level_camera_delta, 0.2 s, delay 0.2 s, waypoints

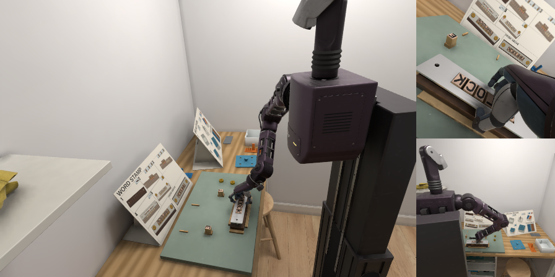R 67 770 833, -6 99 -16, -96 -2 27, 28, tips 13 12 91, 13 68 92, 5 38 53, -9 36 47, -18 35 43. Base. Camera 835, -5 45 89, 99 11 0

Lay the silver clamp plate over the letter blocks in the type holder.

R500501500499501500486t499505498i501493498m500500501r500500500l501499501 B500500501
